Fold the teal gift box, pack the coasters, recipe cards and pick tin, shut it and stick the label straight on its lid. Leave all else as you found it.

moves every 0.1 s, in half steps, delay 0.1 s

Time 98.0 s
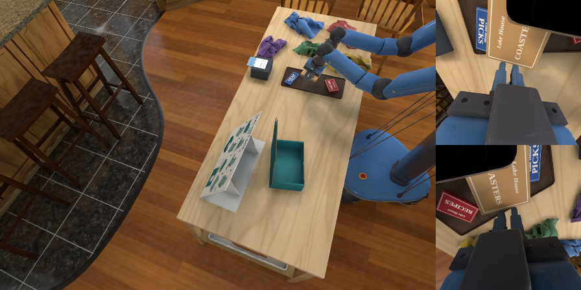C561 R628797544481598509421479558013e716744517 L610797520486598515579521442013e672743452

hold
hold
B500500501
B500501502
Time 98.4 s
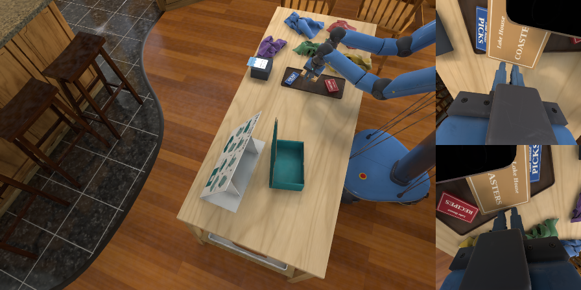C561 R628797544481598509421479558013e716744517 L610797520486598515579521442013e672743452

B499503504
B499505505
B499506507
B499507508
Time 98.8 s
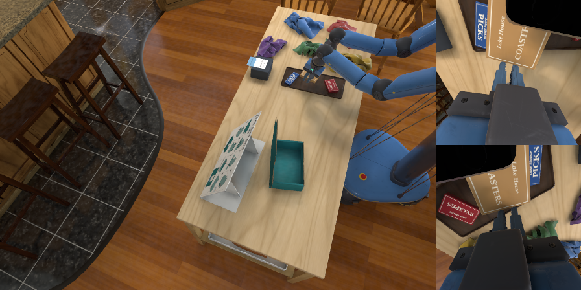C561 R627797542481598509421479557013e715744515 L609797518485598515579521443013e671743450

B498508510
B498509511
B498509512
B498509512
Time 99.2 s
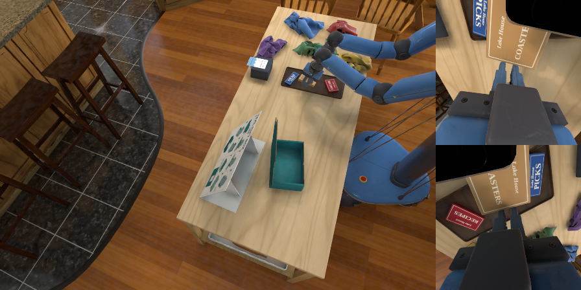C561 R622797535480598509419479555013e712744511 L605797510485598515581521445013e670743444

B497510512
B497510512
B498510512
B498509512
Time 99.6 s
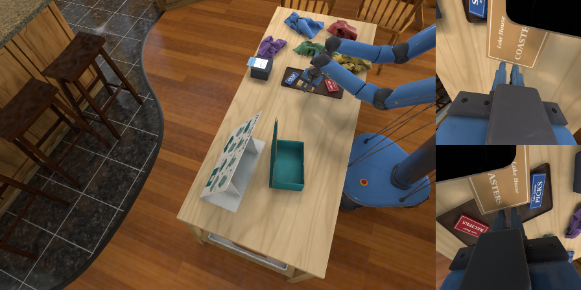C561 R618797525480598508417479552013e708744505 L602797500484598514583521448013e669743437

B498508511
B498508510
B499507508
B499506507
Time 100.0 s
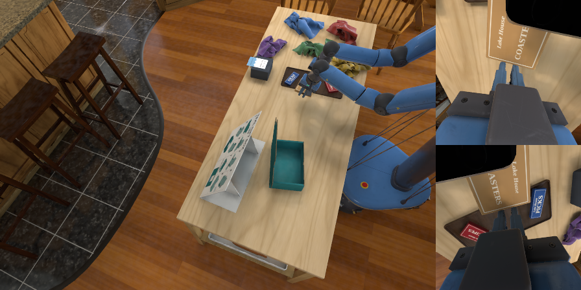C561 R614797517480598507415479549013e705744500 L599797491484598514585521451013e668743430

B499504505
B499503504
hold
B499505507
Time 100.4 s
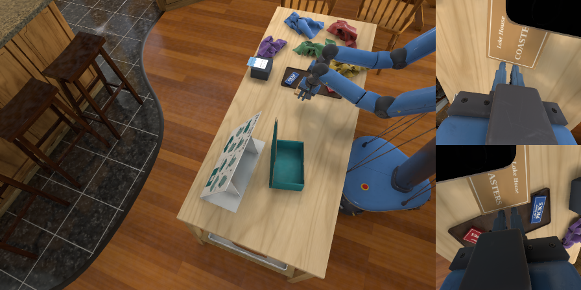C561 R612797513480598507415479547013e703744497 L597797486484598513586521453013e668743427

B496516520
B493529536
B491536544
B491534542
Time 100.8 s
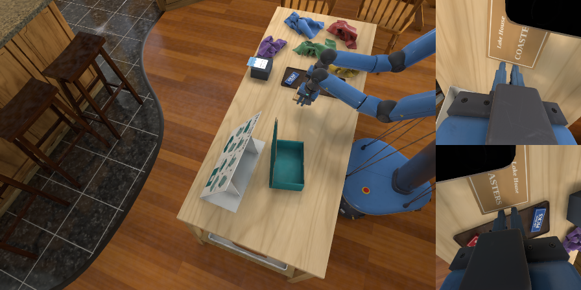C561 R608797504479598505413479544013e698744488 L595797477483598512587521456013e667743416

B493525530
B497511514
B503508511
B510518524
